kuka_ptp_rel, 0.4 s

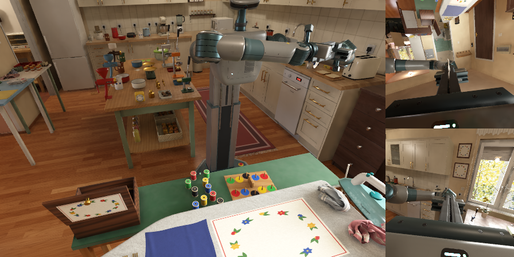R joints 106 17 -100 102 29 28 -107, 465 237 1431, -34 94 0, 94 34 0, 2. L joints 40 71 -25 134 127 -27 147, 490 165 1383, 34 -94 0, 94 34 0, 2. Torso joints 844. Base. Camera 1242 -607 1633, -82 21 -54, 27 96 -3

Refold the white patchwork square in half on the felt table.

R: PTP_REL {A1 0.70, A2 -0.01, A3 0.22, A4 -0.22, A5 0.00, A6 0.14, A7 0.84}
R: GRIP(0.0)
L: PTP_REL {A1 0.15, A2 -0.09, A3 -0.13, A4 -0.09, A5 -0.06, A6 -0.04, A7 0.03}
L: GRIP(3.0)
